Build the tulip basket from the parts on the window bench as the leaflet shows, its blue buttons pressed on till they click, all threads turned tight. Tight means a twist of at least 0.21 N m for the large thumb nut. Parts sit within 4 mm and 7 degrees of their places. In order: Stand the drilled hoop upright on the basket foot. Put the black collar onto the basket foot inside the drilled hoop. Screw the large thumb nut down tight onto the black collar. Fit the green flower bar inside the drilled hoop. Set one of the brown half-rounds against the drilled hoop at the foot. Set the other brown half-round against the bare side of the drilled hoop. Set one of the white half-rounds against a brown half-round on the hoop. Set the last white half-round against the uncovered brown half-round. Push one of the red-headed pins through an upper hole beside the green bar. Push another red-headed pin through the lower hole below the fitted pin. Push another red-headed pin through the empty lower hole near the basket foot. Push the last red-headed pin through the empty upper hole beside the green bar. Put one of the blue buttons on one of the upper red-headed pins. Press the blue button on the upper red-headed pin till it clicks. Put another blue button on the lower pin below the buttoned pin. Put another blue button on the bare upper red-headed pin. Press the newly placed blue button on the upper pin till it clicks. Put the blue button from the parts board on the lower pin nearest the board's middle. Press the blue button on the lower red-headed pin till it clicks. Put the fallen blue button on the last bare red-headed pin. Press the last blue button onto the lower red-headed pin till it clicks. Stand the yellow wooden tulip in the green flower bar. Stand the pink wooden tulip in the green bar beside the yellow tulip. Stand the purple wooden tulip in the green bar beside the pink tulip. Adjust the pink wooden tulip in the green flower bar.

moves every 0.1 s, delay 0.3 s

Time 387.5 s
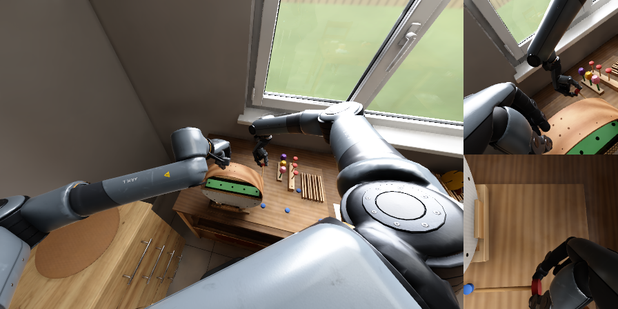C551 R545666370534564432448573543006t515531623i525563624m506545564r486543556e569565327 L500610332508600497466500406006t517464624i524442625m506442625r487460567e405571271 E478551

L504502500
hold
R501500500
L500500500
R500500501500500500500
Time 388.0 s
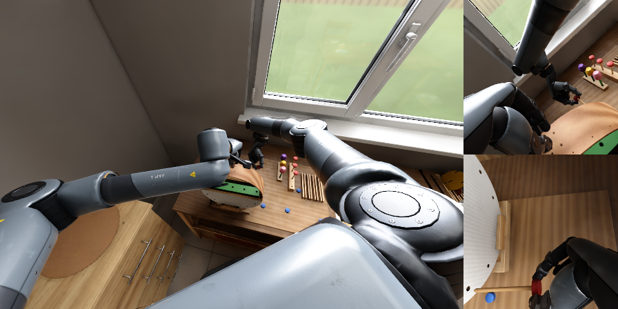C551 R541667368530557424441574532006t515531623i525563624m506545564r486543556e558574326 L505612334500600500465500406006t517464624i524442625m506442625r487460567e412571276 E478551

hold
hold
hold
R501500498 L499507499
R501500496501501500500 L497514498
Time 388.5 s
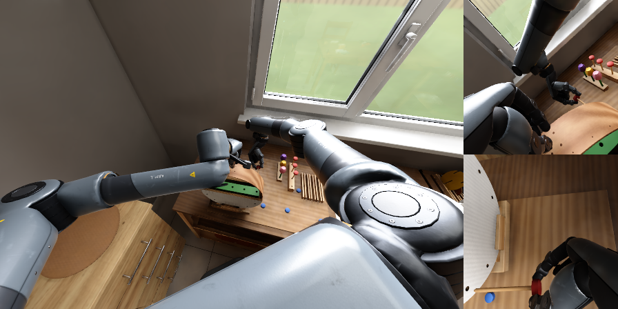C551 R541668368530557424441574532006t515531623i525563624m506545564r486543556e557574326 L505612334500600500465500406006t517464624i524442625m506442625r487460567e412571276 E478551

R501501495501502500500 L497515498500500499500
R501501495501502500500 L499511498
R501501495501503500500 L500509499
R501500496501502500500 L500509499
R501500498501501500500
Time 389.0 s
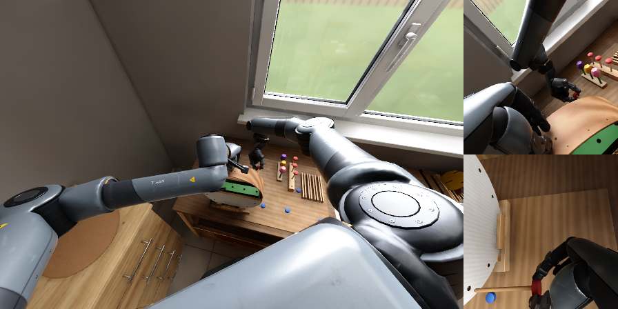C551 R541668366529558424441573534006t515531623i525563624m506545564r486543556e563572326 L505617334501600500465500406006t517464624i524442625m506442625r487460567e411574274 E478551

R500501500t507521493
L499509501t501501500
hold
hold
Lt502501501
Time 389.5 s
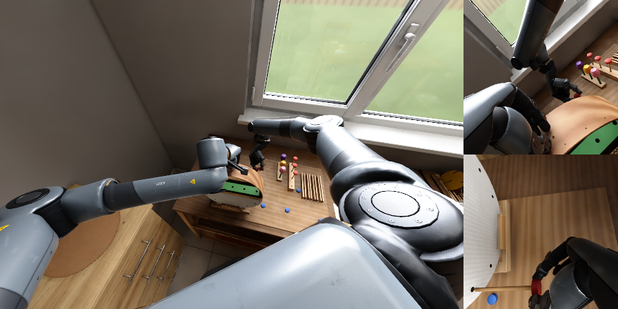C551 R541668366527560424442573537007t517531623i525563624m506545564r486543556e566570327 L505618334501600501465501406005t516463623i524442625m506442625r487460567e412574274 E478551

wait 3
Lt502502501
R501501502
R501501503
hold
hold
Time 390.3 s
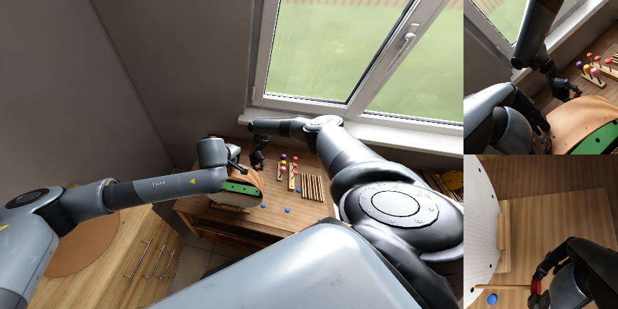C551 R541668366527559424442573537007t517531623i525563624m506545564r486543556e566570327 L505618334501600500465501406004t517463623i524442625m506442624r487460567e412574274 E478551

Rt504521492
Lt501503501
R500502501498498500500
R500502502497495500500
R499502501
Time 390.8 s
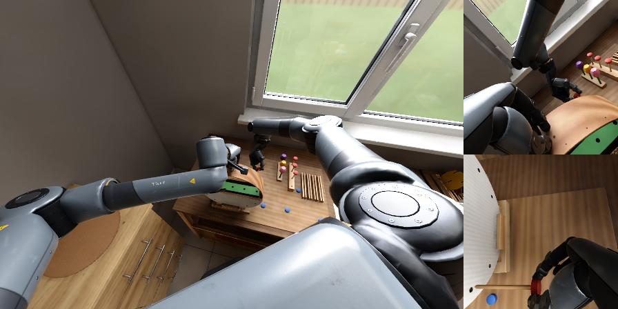C551 R542668366527559424442573537007t517531623i525563624m506545564r486543556e566571327 L505617334501600500465501406005t517463624i524442625m506442624r487460567e412574274 E478551

hold
hold
hold
hold
hold
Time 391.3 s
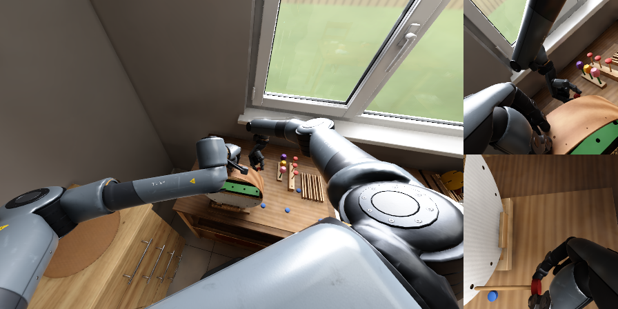C551 R542668366530557424441574532007t517531623i525563624m506545564r486543556e562573327 L505617334501600500465501406005t517464624i524442625m506442624r487460567e412574274 E478551

R500500502501501500500
R501500502501502500500 Lt501503500
hold
R500501500500501500500 L500509500
Lt501503501
hold
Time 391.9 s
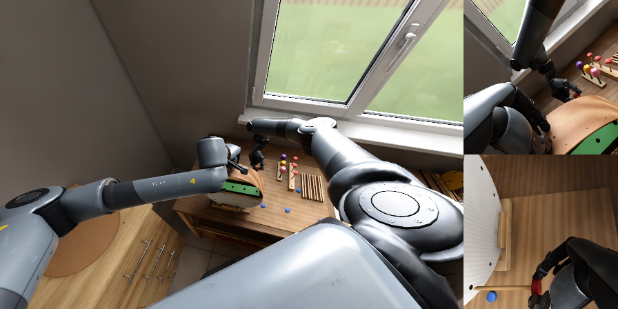C551 R542668366529558424441574534007t517531623i525563624m506545564r486543556e563572327 L505618334501600500465501406005t517464623i524442625m506442624r487460567e412574274 E478551

Lt501496499i500502499m500502499r500500499
Lt501491497i500505498m500505498r500500497
Lt501489497i500505498m500505498
Lt502490497i500504499m500504498r500500497
Lm500502499r500500497
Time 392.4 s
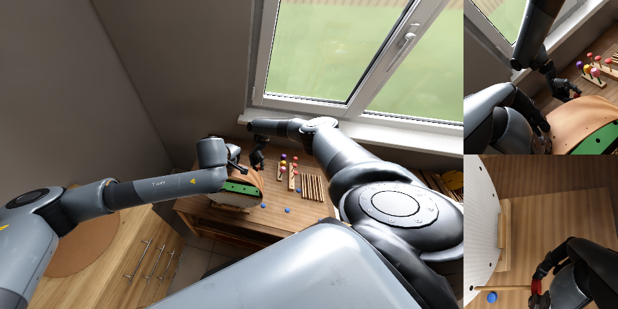C551 R542668366529558424442574534007t517531623i525563624m506545564r486543556e564572327 L505618334501600500465501406002t516463622i524445624m506444624r487460565e412574274 E478551

Lr500500497
Lt501496499i500501500m500500501r500500497
Lt501498500i500499500m500499501r500500497
R500501501 Lt501499500
R499501499 Lt501500501i500498501m500498501r500499498
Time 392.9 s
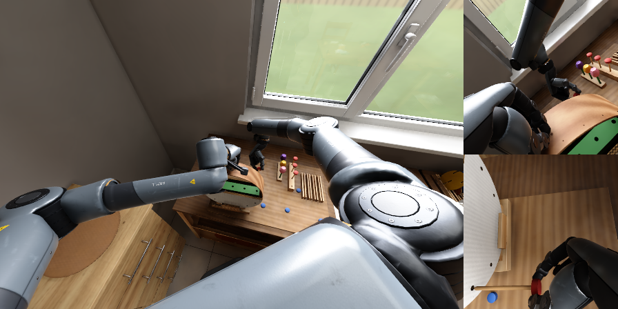C551 R542668366529558424442573534007t517531623i525563624m506545564r486543556e564572327 L505618334501600500465501406000t516458621i524448623m506447623r487460561e412574274 E478551

R499502496 Lt501501501i500498501r500498500
R499502493 Lt501505502i500496501m500496501r500501507
R499501493 Lt501505502
R500501497 Lt501505502r500501506
Lt501505501r500500503
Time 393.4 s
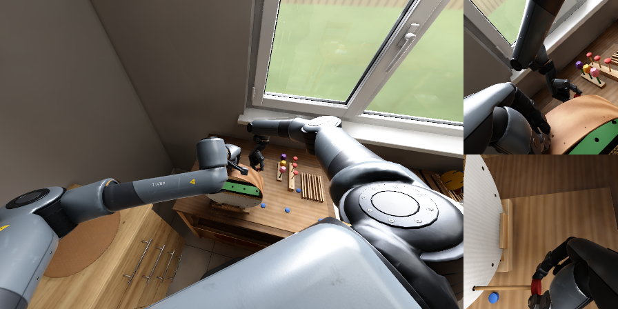C551 R541668364529558424442573534007t517531623i525563624m506545564r486543556e567570327 L505618334501600500465501406000t516461623i524444624m506445624r487459560e412574274 E478551

Lt501505501
hold
hold
R501500504
R502500507 Lt501505501
R502501509
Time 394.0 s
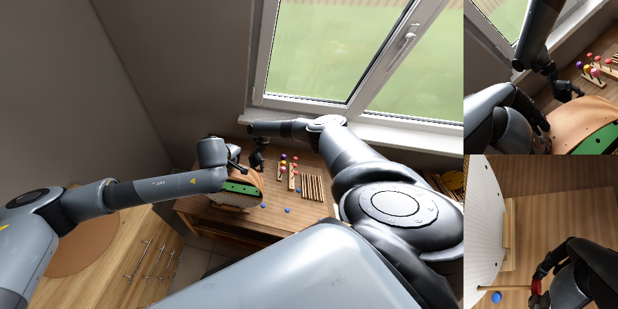C551 R541668363529558424442573534007t517531623i525563624m506545564r486543556e568570326 L505618334501600500465501406004t517463623i524442624m506442624r487460567e412574274 E478551

R501501508 Lt501505502
R501501505 Lt501505502
hold
Rt504520493
hold
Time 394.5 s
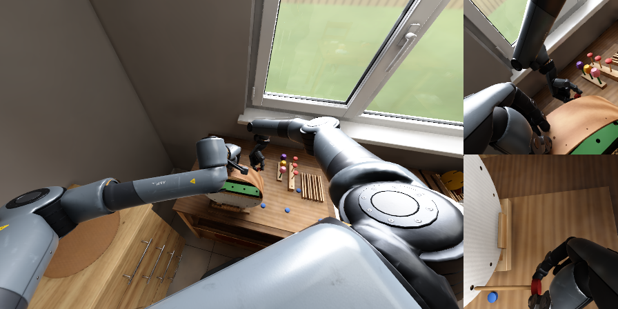C551 R542668366529558424442574534007t517531623i525563624m506545564r486543556e564572327 L505618334501600501465501406005t517463623i524442624m506442624r487460567e412574274 E478551

hold
R499500498 Lt500506501
R499499494501500500500e511490502
R499499492 Lt500506502
R499500492500501500500
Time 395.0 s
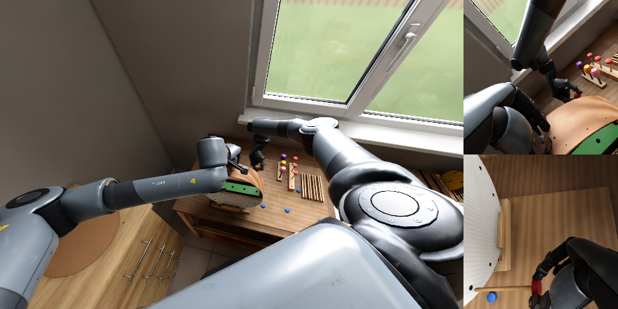C551 R542668365529558424442574534006t516531623i525563624m506545564r486543556e565571327 L505617334501600501465501406005t517463623i524442624m506442624r487460567e412574274 E478551

hold
hold
R498501497
hold
hold
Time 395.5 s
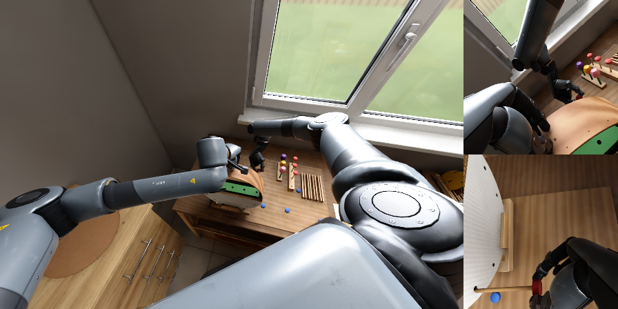C551 R541668363528559425442573536006t515531622i525563624m506545564r486543556e569568327 L505617334501600500465501406006t517465624i524442624m506442624r487460567e411574274 E478551

R500501498 Lt500504500
Lt500503500
Rt507520494i498478491
R499501499
R501501503
R502501506500500500500 Lt500502500
R502500505 Lt500502501
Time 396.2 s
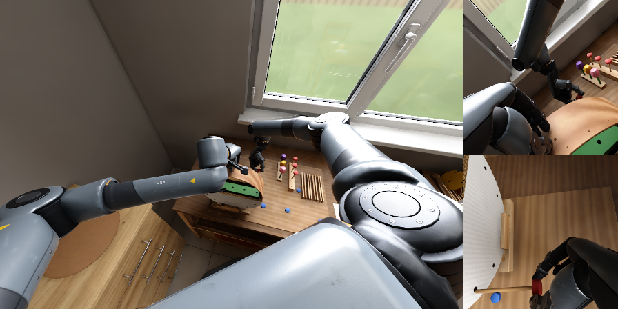C551 R541668363528559425442573536006t515531623i525563624m506545564r486543556e569568327 L505617334501600500465501407006t517465624i524442624m506442624r487460567e412574274 E478551

hold
hold
hold
hold
R499501500499500500500
R499502498498500500500
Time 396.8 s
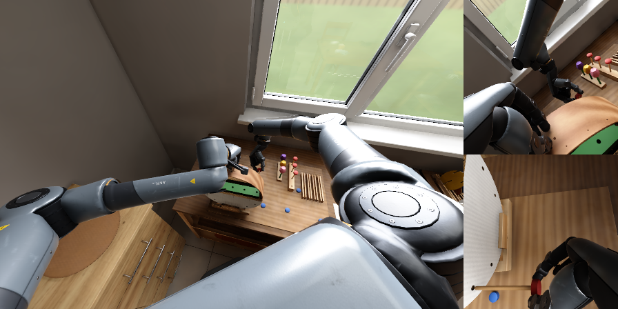C551 R542668364528559425442573536007t517530623i525563624m506545564r486543556e568569327 L505618334501600500465501406005t517464624i524442624m506442624r487460567e412574274 E478551

R499502495
R499502493
hold
R500501499
hold
hold
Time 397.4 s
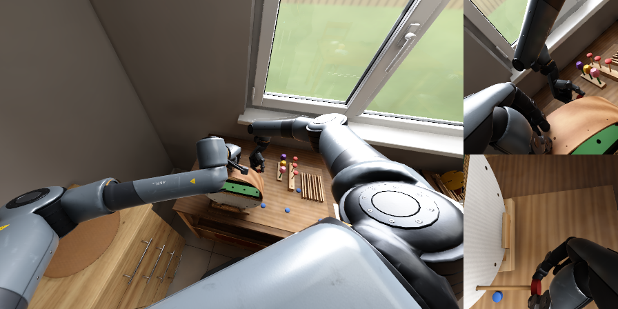C551 R541668362528558424442574535007t517530623i525563624m506545564r486543556e569569327 L505618334501600500465501406005t517464624i524442624m506442624r487460567e412574274 E478551

hold
R499501499
R499502497
R500502497499500500500
R500501497
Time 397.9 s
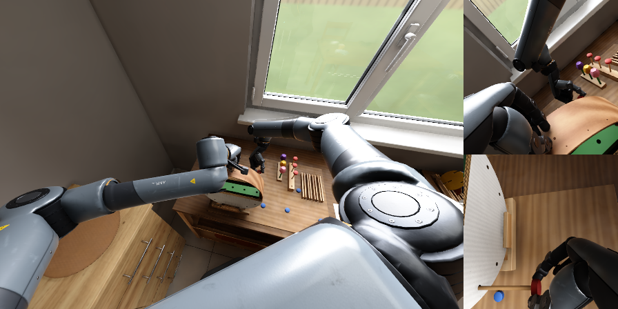C551 R541668361528558424442574535007t517530623i525563624m506545564r486543556e570568327 L505618334501600500465501406005t517464624i524442624m506442624r487460567e412574274 E478551

R499501498
hold
hold
hold
hold
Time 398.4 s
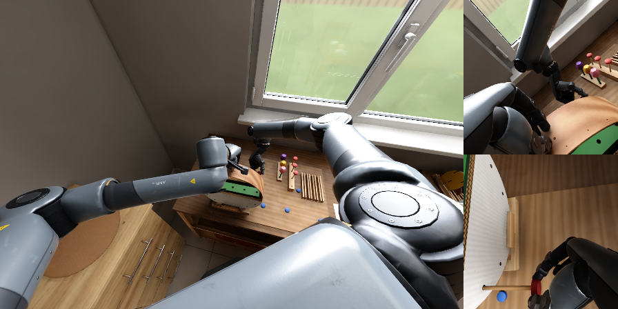C551 R541668359528558423442574534007t517530623i525563624m506545564r486543556e571568326 L505618334501600500465501406005t517464624i524442624m506442624r487460567e412574274 E478551

R499500494
R497500486
R496500481
R495501478
R495501478e512489498
R496501480
R497500486
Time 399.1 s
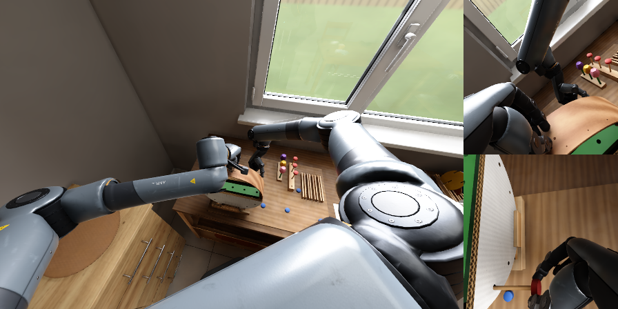C551 R539668353528558423442574534007t517530623i525563624m506545564r486543556e577565325 L505618334501600500465501406005t517464624i524442624m506442624r487460567e412574274 E478551

R498501490
R499501496
hold
hold
hold
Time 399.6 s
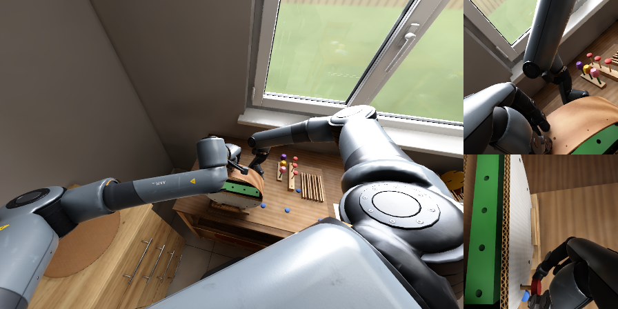C551 R538668344528558423442574534007t517530623i525563624m506545564r486543556e581561325 L505618334501600500465501406005t517464624i524442624m506442624r487460567e412574274 E478551

hold
R499501499
R499501497
R499501496
R498501497t504521492i498479491
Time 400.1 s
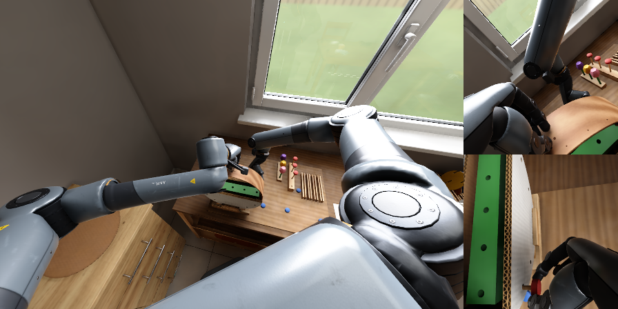C551 R537668343528558423442574534007t517530623i525563624m506545564r486543556e581561325 L505618334501600500465501406005t517464624i524442624m506442624r487460567e412574274 E478551

R499501498
hold
Lt499503501
hold
hold
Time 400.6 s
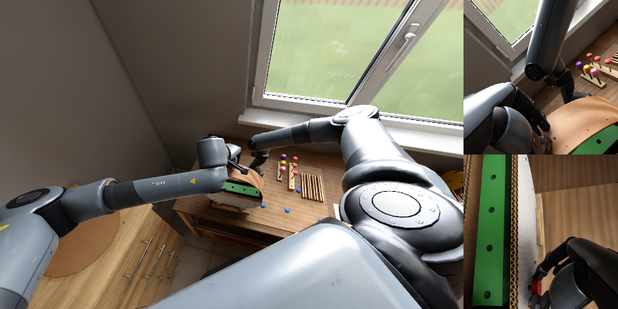C551 R537669341528558423442574534007t516531623i525563624m506545564r486543556e581561324 L505618334501600500465501406005t517464624i524442624m506442624r487460567e412574274 E478551

Rt502511497i499489496
Rt500500501i500499500
Rt500499500i500501500 Lt500504501
Rt500499500i500501500
Rt500499499i500502500
Rt500498500i500502500
Rt501493500i501507500m500499504r500499504
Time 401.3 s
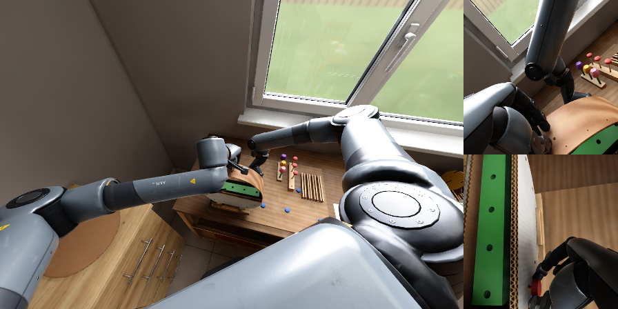C551 R537669341528558423442574534010t515528623i525565625m506545564r486543556e581561324 L505618334501600500465501406005t516464624i524442624m506442624r487460567e412574274 E478551

Ri500505500m500499507r500499505
Ri500504500m500499507r500499505
Rm500500506r500499505
R500499508m500500504r500499505
R501495519m500500503r500499504
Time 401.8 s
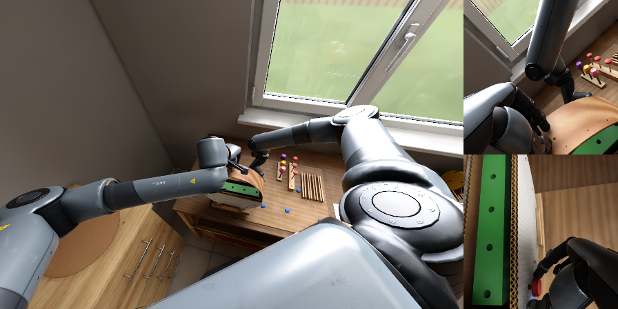C551 R537669341528558423442574534019t516522623i526571625m506543569r487542560e581561324 L505618334501600500465501406005t517464624i524442624m506442624r487460567e412574274 E478551

R504492524504500498500 Lt501503500
R510492520510500495500
R519491513516500492500
R527490506521500489500
R532491501524500488500
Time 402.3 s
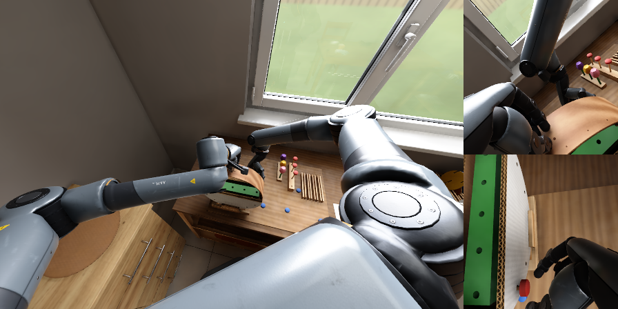C551 R538666349529560426443573538020t516521623i526572625m506543574r487540566e581559325 L505618334501600500465501406006t517464623i524442624m506442624r487460567e412574274 E478551

R534492499525500488500
R536493500525501488500 Lt499502501
R536494501526502489500
R536496502526502490500 Lt499502502
R534499503526502490500
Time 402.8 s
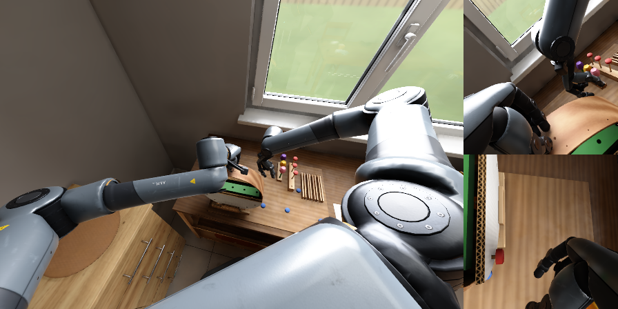C551 R555661352544578455458562567020t516521623i526572625m506543574r487540566e597545316 L505618334501600500465501406006t517465623i524442624m506442624r487460567e412574274 E478551

R530502504526502490500e512504488
R525505505527501490500
R520508506527501489500
R515510505526500490500
R508508504518500493500 Lt501504500
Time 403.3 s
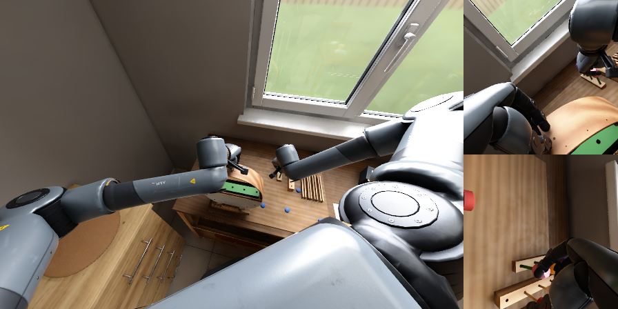C551 R573660353558581493470529591020t516521623i526572625m506543574r487540566e606546308 L505618334501600500465501407005t516463624i524442624m506442624r487460567e411574274 E478551

hold
hold
hold
L500500501500500500500
hold
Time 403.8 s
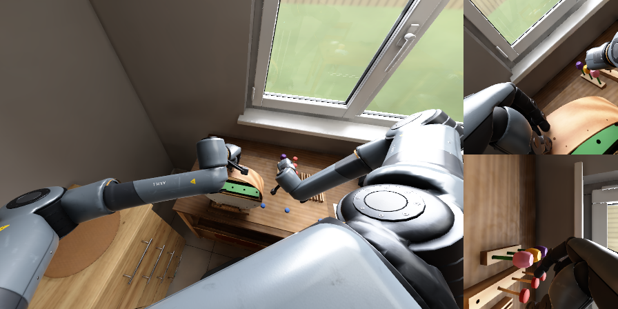C551 R578663355567572517473503596020t516521623i526572625m506543574r487540566e604554309 L505618334501600500465501406006t517464623i524442624m506442624r487460567e412574274 E478551

Lt500501501
Lt500498500
hold
R501501499503500499500 Lt500497499
R505507501513500495500
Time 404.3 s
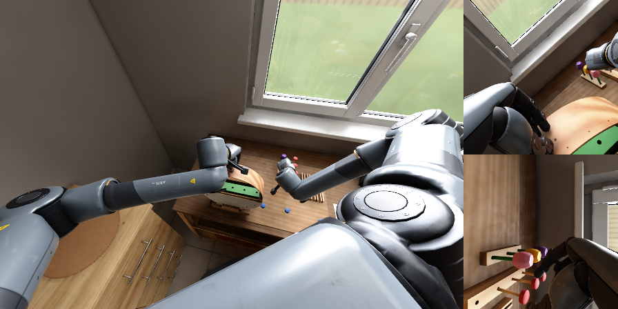C551 R578663355567572517473503596020t516521623i526572625m506543574r487540566e604554308 L505618334501600500464501407008t517467624i524442624m506442624r487460567e411574274 E478551

R508513503520500492500
R508515503519499492500 Lt499499500
R508513504514499494500
R505507502507500497500
hold
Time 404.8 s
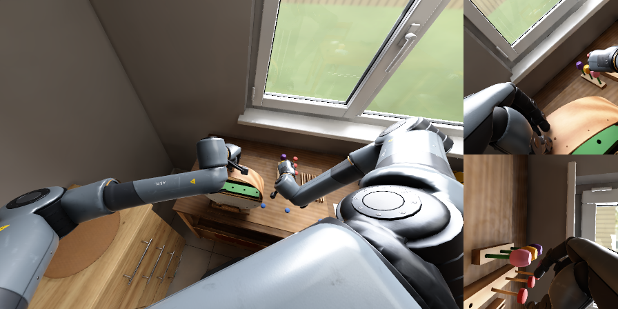C551 R581666356572562530472486595020t516521623i526572625m506543574r487540566e600565309 L505618334501600500465501407005t517464623i524442624m506442624r487460567e412574274 E478551

hold
hold
L500501500
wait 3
Lt500501500
hold
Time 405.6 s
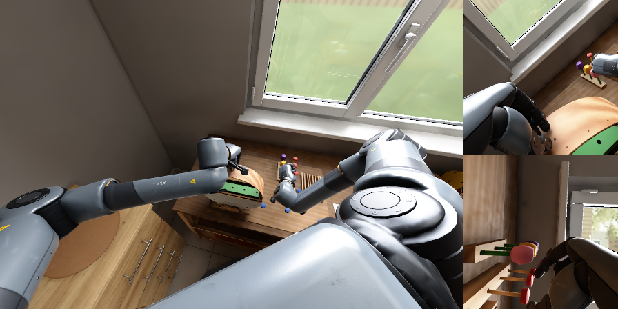C551 R583668357575556536471479593020t516521623i526572625m506543574r487540566e599568310 L505618334501600500465501406005t516463623i524442624m506442624r487460567e412574274 E478551

R499500499
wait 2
R501501501 Lt501501500
R509505506
R516510511
R518511511
R514510508e498502501
R508506504 Lt500501501
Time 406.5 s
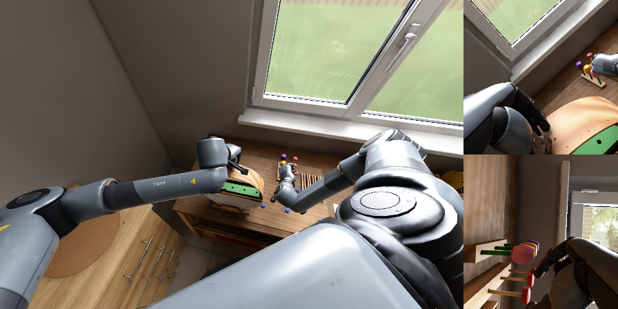C551 R585670359575556536471479593020t516521623i526572625m506543574r487540566e599569309 L505618334501600500465501406005t517463623i524442624m506442624r487460567e412574274 E478551

R502501502501499500500
hold
R500500500500500500500
Rt501502500i500498500 Lt500502500
Rt500507500i499493500
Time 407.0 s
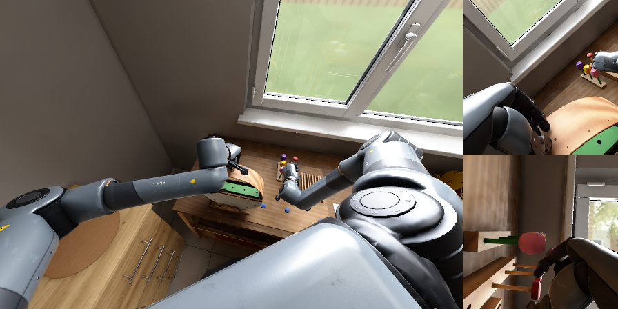C551 R590673362574556537470478593020t516521623i526572625m506543574r487540566e598570309 L505618334501600500465501407005t517464624i524442624m506442624r487460567e412574274 E478551

Rt500511500i499489500
Rt500502500i500498500
Rt501509498i499491497m500500498r500500498
Rt502517495i499483494m500500497r500500497
R500498499t502522493i498480492m500500497
R500487499m500500497r500500497
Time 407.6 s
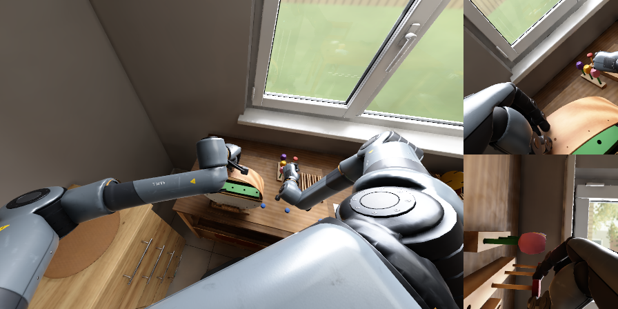C551 R590673362574556537470478593010t517528623i525565625m506543574r487540566e598570309 L505618334501600500465501406005t517464623i524442624m506442624r487460567e412574274 E478551

R500475499i498480492m500500497r500500497 Lt499502501
R499468499t504520493m500500497
R499467499498500500500m500500497r500500497
R495472500491500502500m500500497
R490478502484500504500e509466496
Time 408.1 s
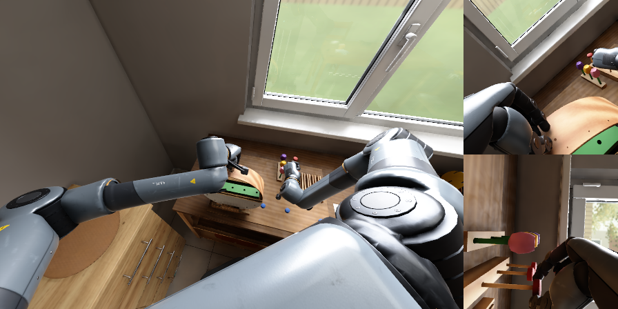C551 R590666362574556537470478593006t515530623i525563624m506543569r487540561e602563308 L505618334501600500465501407005t517464624i524442624m506442624r487460567e412574274 E478551

R486486504478500505500m500500497r500501498
R483493504475501505500
R479498505474501505500
R476502507474501506500t506520493m500501499r500501499 Lt500503500
R472506508474501506500
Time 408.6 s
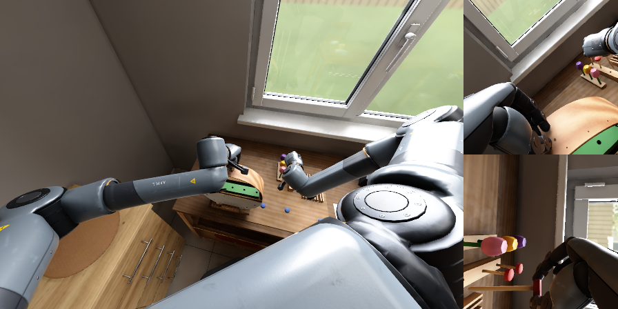C551 R585654362571568520471502596006t514531622i525563624m506543565r487541558e607547306 L505618334501600500465501407005t516464624i524442624m506442624r487460567e412574274 E478551

R468511509474500506500
R462517510474500506500
R458522511474500508500e460512531 Lt501502501
R455525512475499510500
R454527513477498512500
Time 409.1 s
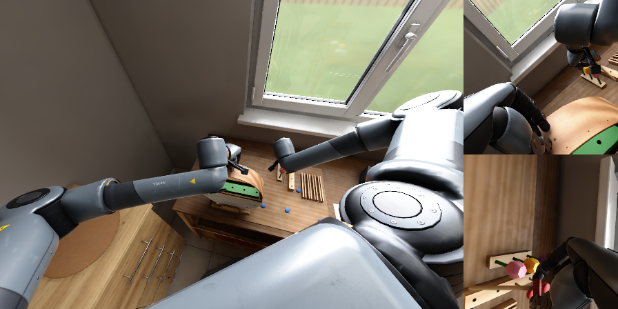C551 R570658365563576483470544585006t515531622i525563624m506544563r487542557e597548316 L505618334501600500465501406006t517464623i524442624m506442624r487460567e411574274 E478551

R457527510478497515500
R462525507479497516500
R469520503481497516500
R474516500483498515500 Lt499501500
R481512497487498512500
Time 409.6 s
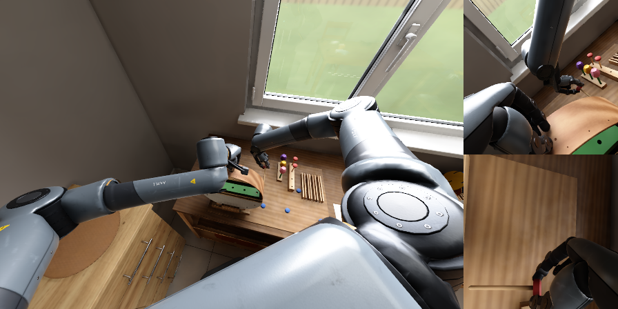C551 R546672370548573452454568557006t515531622i525563624m506544563r487542557e572563327 L505618334501600500465501406006t518464624i524442624m506442624r487460567e412574274 E478551

R487508493491498509500
R495504495495499505500
R499501499t506520493r500501500
hold
hold
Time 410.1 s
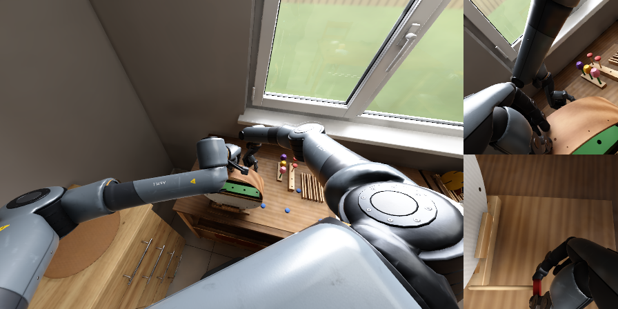C551 R534679368535567435437568537006t515531622i525563624m506544563r487542557e555578325 L505618334501600500465501407005t517464623i524442624m506442624r487460567e412574274 E478551

hold
hold
R501501498501502499500 L499501499500501501500
R501502496502503499500 L499502498500502501500
R502502495502503500500 L500506498
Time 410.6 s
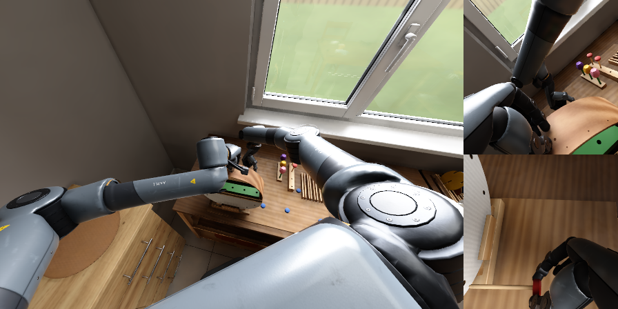C551 R534679368534567434437568537006t516531622i525563624m506544563r486543557e555578325 L505618334501600500465501407006t517464623i524442624m506442624r487460567e412574274 E478551

R501502495502503500500 L500509499t499502501
L499510499
hold
hold
Lt501505501i500501500
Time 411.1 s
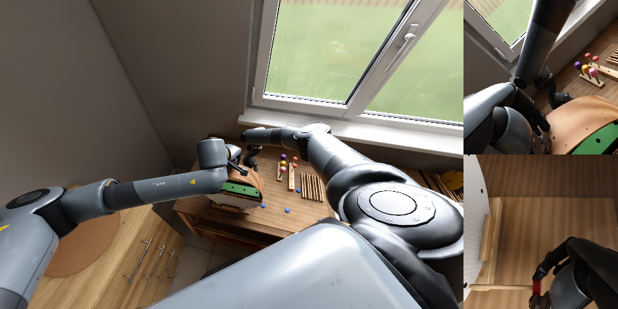C551 R534680367532569435439567542006t516531622i525563624m506544563r486543557e562576326 L505618334500600501463501407003t516462623i524442624m506442624r487460567e411574274 E478551

Rt506520493 Lt501505501
Lt501505502
Lt501505502
Lt501506502
hold
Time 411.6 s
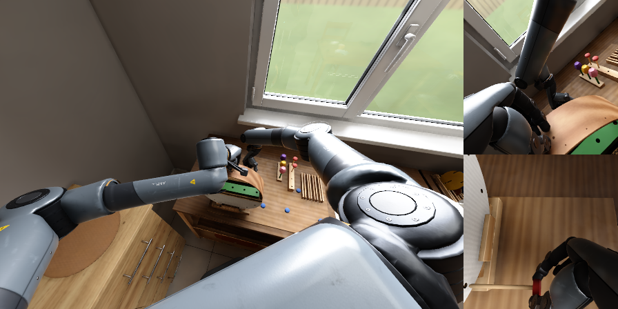C551 R534680366532569435439567542007t516531623i525563624m506544563r486543557e562576325 L505618334501600501463501407003t516462623i524443624m506442624r487460567e411574274 E478551

Lt501507502
R501501502
Lt501507502
Lt501508502
R500501501
hold
Lt500508502
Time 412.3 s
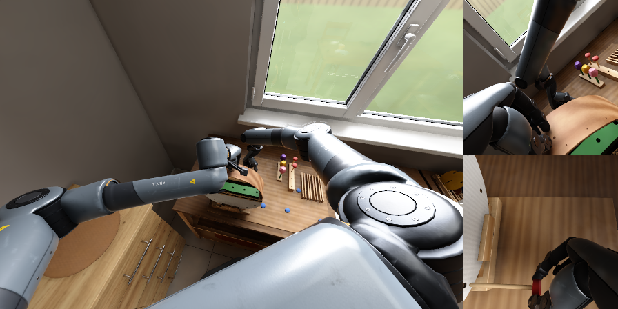C551 R534681367532569435439567542007t516531623i525563624m506544563r486543557e561576325 L505618334500600501463501407004t517463623i524443624m506442624r487460567e412574274 E478551

R500501499 Lt500509502
R499501496500499500500
R498501493499499500500
R497501492499499500500
R499501494
Lt500509501
R500500500
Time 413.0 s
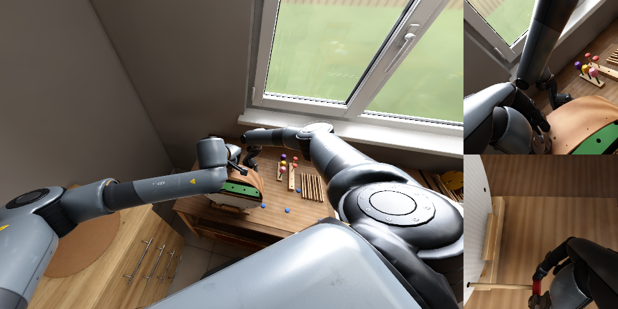C551 R533681364533569435439568541007t516531623i525563624m506544563r486543557e564575325 L505618334500600501463501407004t517463624i524443624m506442624r487460567e411574274 E478551

Lt500510502
hold
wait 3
R499501500
hold
hold
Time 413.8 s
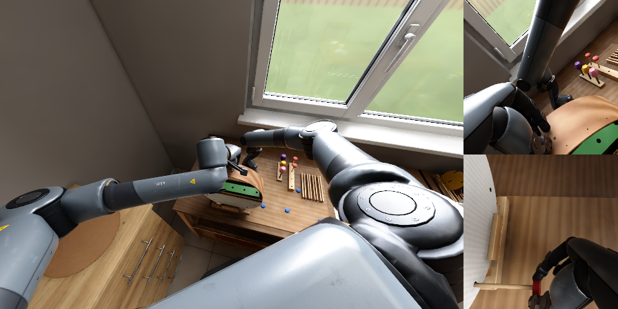C551 R533681363533569435439568541007t516531623i525563624m506544563r486543557e565575325 L505618334500600501463501407005t517464623i524443624m506442624r487460567e411574274 E478551

hold
R500500497
R499500494
hold
hold
Lt500509502
